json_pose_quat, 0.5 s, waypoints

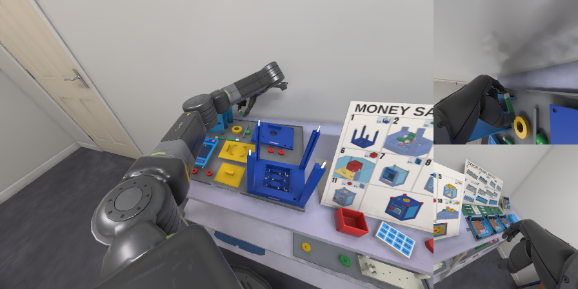R 502 -349 272, 25 -9 -97, 91 -33 26, 44, tips 15 17 124, 23 76 125, 6 77 125, -10 40 66, -22 39 60. L 554 548 86, -41 11 -91, -27 -96 0, 28, tips 14 -18 124, 15 -78 126, 6 -44 65, -9 -41 57, -21 -40 53. Base. Head 55 38. Camera 120 71 476, 35 65 -68, 81 -57 -13
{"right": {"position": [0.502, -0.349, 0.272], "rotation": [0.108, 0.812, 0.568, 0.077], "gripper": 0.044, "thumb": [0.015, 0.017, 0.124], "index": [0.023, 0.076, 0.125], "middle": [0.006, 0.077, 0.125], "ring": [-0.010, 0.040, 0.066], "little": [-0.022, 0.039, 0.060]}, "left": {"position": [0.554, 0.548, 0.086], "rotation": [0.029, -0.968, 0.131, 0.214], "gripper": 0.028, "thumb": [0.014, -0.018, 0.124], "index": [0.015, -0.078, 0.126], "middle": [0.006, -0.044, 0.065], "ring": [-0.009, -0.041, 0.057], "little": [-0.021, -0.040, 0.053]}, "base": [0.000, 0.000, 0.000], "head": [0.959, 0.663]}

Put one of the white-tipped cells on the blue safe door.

{"right": {"position": [0.502, -0.348, 0.272], "rotation": [0.108, 0.812, 0.568, 0.076], "middle": [0.006, 0.076, 0.125], "little": [-0.021, 0.039, 0.060]}, "left": {"position": [0.550, 0.544, 0.093], "rotation": [0.028, -0.965, 0.155, 0.208], "gripper": 0.014, "thumb": [0.015, -0.032, 0.122], "index": [0.017, -0.063, 0.123], "middle": [0.006, -0.045, 0.062], "ring": [-0.010, -0.043, 0.056], "little": [-0.021, -0.041, 0.051]}, "head": [0.957, 0.663]}
